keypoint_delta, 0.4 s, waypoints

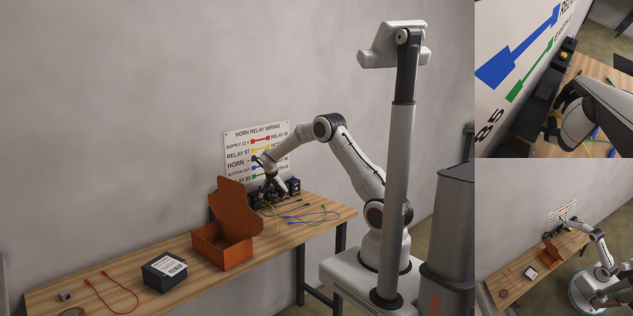R 111 721 1585, -42 91 1, 75 34 57, 10, tips 24 45 154, 25 89 157, 9 62 102, -14 58 89, -31 57 81. Base. Camera 761, -1 28 96, 100 5 0

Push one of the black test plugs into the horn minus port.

R505493498497497498503501503t500500500i500500500m500500503r500499504l501500503 B500500500
